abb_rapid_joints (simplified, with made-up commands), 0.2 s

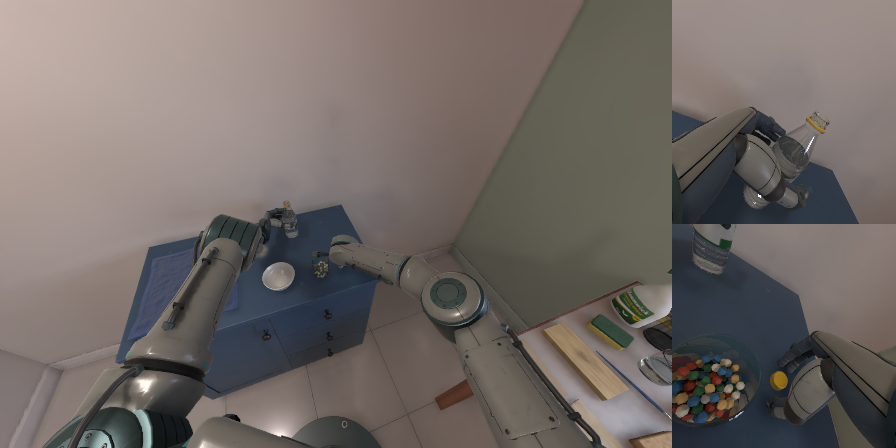R joints 82 -12 54 46 -100 -49 90, 638 126 15, 0 0 -100, 99 10 0, 43, tips 14 19 122, 24 76 123, 6 77 123, -9 31 78, -18 32 70. L joints 91 11 -22 61 -40 62 95, 733 367 96, 71 -63 -32, -67 -75 0, 77, tips 15 -1 122, 21 -93 122, 4 -94 123, -12 -95 120, -28 -94 102. Torso joints 832. Camera 127 20 725, 69 17 -70, 25 -97 0
T_ROB_R: MoveAbsJ [82.2,-11.6,53.8,46.1,-99.8,-49.1,89.8], v10, fine, tool0;
T_ROB_R: g_MoveTo 42.7;
T_ROB_R: Set_thumb [14.4,18.7,121.9];
T_ROB_R: Set_index [24.0,76.2,123.0];
T_ROB_R: Set_middle [6.0,76.5,123.1];
T_ROB_R: Set_ring [-8.5,31.3,78.2];
T_ROB_R: Set_little [-18.4,32.1,70.5];
T_ROB_L: MoveAbsJ [91.1,10.7,-22.4,60.6,-40.4,61.9,95.3], v10, fine, tool0;
T_ROB_L: g_MoveTo 77.1;
T_ROB_L: Set_thumb [15.0,-1.3,122.2];
T_ROB_L: Set_index [21.1,-93.2,121.6];
T_ROB_L: Set_middle [4.1,-93.7,122.9];
T_ROB_L: Set_ring [-12.5,-94.9,119.6];
T_ROB_L: Set_little [-28.1,-93.9,102.4];
Set_torso [832.2];

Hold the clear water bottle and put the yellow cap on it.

T_ROB_R: MoveAbsJ [81.2,-12.4,53.6,44.4,-99.9,-48.6,89.1], v40, fine, tool0;
T_ROB_R: Set_thumb [14.5,18.8,122.2];
T_ROB_R: Set_index [23.2,76.5,123.2];
T_ROB_R: Set_middle [6.0,76.1,123.0];
T_ROB_R: Set_ring [-8.5,31.1,77.6];
T_ROB_R: Set_little [-17.5,32.5,70.8];
T_ROB_L: MoveAbsJ [90.6,10.8,-22.2,59.4,-40.1,60.9,95.7], v30, fine, tool0;
T_ROB_L: g_MoveTo 77.6;
T_ROB_L: Set_thumb [15.2,-0.9,122.2];
T_ROB_L: Set_middle [4.1,-93.3,122.9];
T_ROB_L: Set_ring [-12.5,-94.8,119.6];
T_ROB_L: Set_little [-28.2,-94.0,102.2];
